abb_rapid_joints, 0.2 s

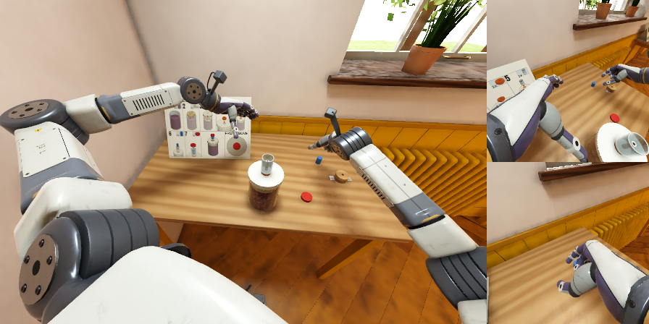R joints 68 6 -65 72 29 -60 96, 714 112 170, 21 62 -76, 95 -32 1, 26, tips 15 18 124, 15 75 125, 6 43 74, -9 41 66, -21 39 59. L joints 127 84 -123 108 106 -41 40, 542 331 260, 8 -63 -77, -99 -13 0, 96, tips 15 31 112, 21 -125 112, 4 -125 113, -12 -126 110, -29 -121 89. Torso joints 662. Base. Head 36 44. Camera 117 48 578, 58 42 -70, 58 -81 0
T_ROB_R: MoveAbsJ [68.3,6.1,-65.2,72.1,29.3,-60.2,96.0], vmax, fine, tool0;
T_ROB_R: g_MoveTo 26.2;
T_ROB_R: Set_thumb [15.1,18.1,124.4];
T_ROB_R: Set_index [15.5,75.1,125.1];
T_ROB_R: Set_middle [5.9,43.5,73.9];
T_ROB_R: Set_ring [-9.4,40.6,65.6];
T_ROB_R: Set_little [-20.7,38.9,59.0];
T_ROB_L: MoveAbsJ [127.1,83.7,-123.4,108.2,105.9,-41.0,39.8], vmax, fine, tool0;
T_ROB_L: g_MoveTo 96.0;
T_ROB_L: Set_thumb [15.0,31.3,111.8];
T_ROB_L: Set_index [21.2,-124.6,111.7];
T_ROB_L: Set_middle [3.9,-124.7,113.2];
T_ROB_L: Set_ring [-12.0,-125.6,109.6];
T_ROB_L: Set_little [-29.5,-120.7,88.6];
Set_torso [662.2];
Set_base [0.0,0.0,0.0];
Set_head [35.6,44.1];

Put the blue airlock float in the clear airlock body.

T_ROB_R: MoveAbsJ [67.7,3.3,-66.3,60.4,27.4,-52.0,96.7], vmax, fine, tool0;
T_ROB_R: g_MoveTo 27.6;
T_ROB_R: Set_thumb [15.0,17.3,124.5];
T_ROB_R: Set_index [15.4,76.3,125.1];
T_ROB_R: Set_middle [5.7,43.7,74.0];
T_ROB_R: Set_ring [-10.4,40.6,65.6];
T_ROB_R: Set_little [-20.7,38.9,60.0];
T_ROB_L: MoveAbsJ [127.1,83.7,-123.4,108.2,106.0,-40.9,39.7], vmax, fine, tool0;
T_ROB_L: Set_thumb [15.0,31.7,111.6];
T_ROB_L: Set_index [21.0,-124.8,111.5];
T_ROB_L: Set_middle [3.8,-124.9,113.1];
T_ROB_L: Set_ring [-12.0,-125.7,109.1];
T_ROB_L: Set_little [-29.4,-120.8,88.6];
Set_base [0.2,0.1,0.0];
Set_head [35.4,44.0];
